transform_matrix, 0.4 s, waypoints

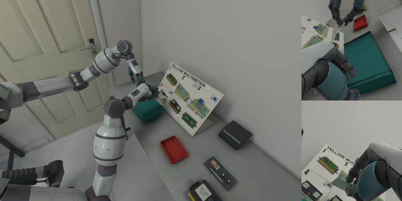R 867 -35 998, 75 11 -65, 64 9 76, 3, tips 21 46 152, 30 69 154, 6 70 154. L 859 193 942, 0 0 -100, -30 95 0, 30, tips 21 -33 153, 30 -83 155, 6 -84 154. Base. Camera 567 -559 1516, 35 64 -68, 88 -47 1
right matrix: -0.142 0.643 0.753 0.867 0.990 0.091 0.109 -0.035 0.001 0.761 -0.649 0.998; gripper: 0.003; thumb: 0.021 0.046 0.152; index: 0.030 0.069 0.154; middle: 0.006 0.070 0.154
left matrix: -0.954 -0.301 -0.005 0.859 -0.301 0.954 -0.002 0.193 0.005 -0.001 -1.000 0.942; gripper: 0.030; thumb: 0.021 -0.033 0.153; index: 0.030 -0.083 0.155; middle: 0.006 -0.084 0.154
base: 0.000 0.000 0.000

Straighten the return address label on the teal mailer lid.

right matrix: -0.151 0.634 0.758 0.839 0.989 0.097 0.116 0.062 0.000 0.767 -0.642 0.995
left matrix: -0.954 -0.301 -0.004 0.858 -0.301 0.954 -0.003 0.193 0.005 -0.002 -1.000 0.943; thumb: 0.022 -0.033 0.153
